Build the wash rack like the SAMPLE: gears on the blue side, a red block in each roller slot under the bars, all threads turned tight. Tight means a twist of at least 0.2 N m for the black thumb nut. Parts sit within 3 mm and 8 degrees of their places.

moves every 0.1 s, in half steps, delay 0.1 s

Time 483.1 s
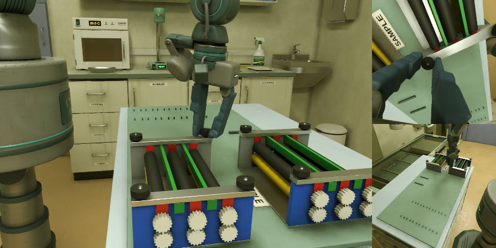C516 R507549397492599506421490561025e456411419

R510496507501618498500
R511496505502618501500
R512496502502616500500
R510496500502616498500
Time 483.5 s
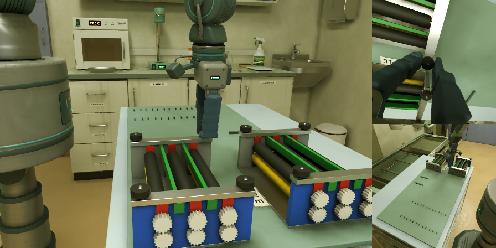C516 R510549398500599510496490599025e455411419

R510496498501616498500
R508496494502618499500
R507496492502618499500
R505496491501616498500
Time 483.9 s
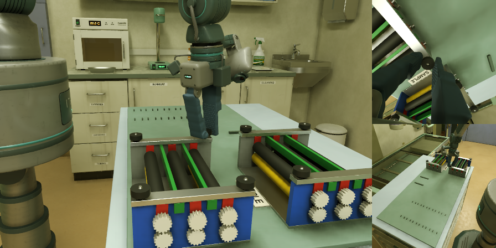C516 R512549397508599507573490567025e454409419

R503496490501616498500
R499496489500614498500
R496496490502612498500
R494498491502612498500
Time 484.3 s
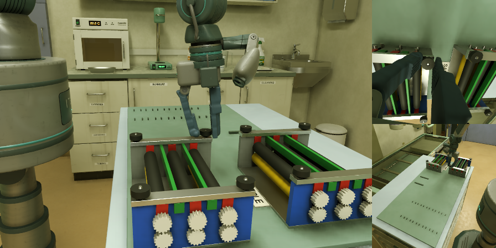C516 R513549394510599498597490479025e453408420

R493498492500612500500
R491498494500614500500
R490498496500614500500
R489498498500602500500
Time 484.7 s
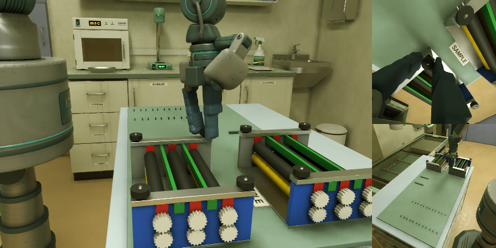C516 R511549392506599492558490419025e454408421

R491496501501586498510
R494496501500554498505
hold
R500496502500504500500
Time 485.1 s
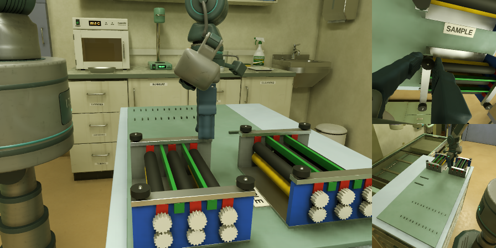C516 R509549391500599490501490401025e455409422

hold
hold
hold
R500494502500466500500
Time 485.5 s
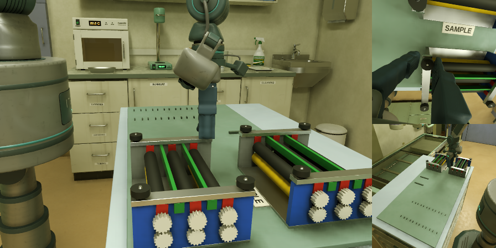C516 R510548391500599489498490401030e455409422

R506490502500432500500
R510488502498406500500
R511488506498392500500
R509492510500388500500
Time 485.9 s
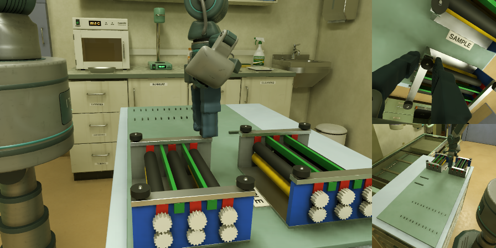C516 R511547391504599490540489409030e454408422

R509496512500388500500
R506498514500388500500
R501496516499388498500
R498496516499386498500
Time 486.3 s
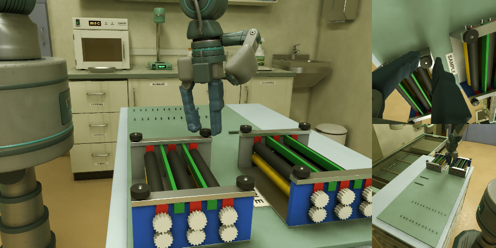C516 R514547394510599498597490477030e453407421

R495496517498384500500
R492498518498384500500
R490498516500382500500
R488498512500382500500
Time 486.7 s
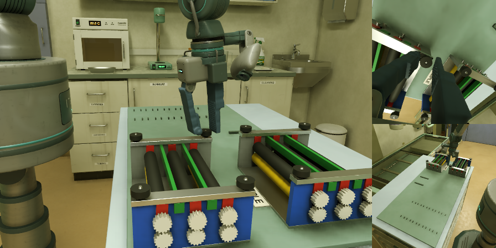C516 R513547397509599506581490558030e453408420

R485496509500384500500
R481496508500384500500
R480498505500384500500
R482498501498382500500
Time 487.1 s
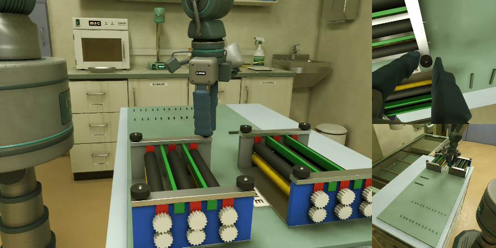C516 R510547399502599510519490598030e453409419

R482498497498382500500
R483498493500384502500
R485498489499384502500
R489496487498384499500
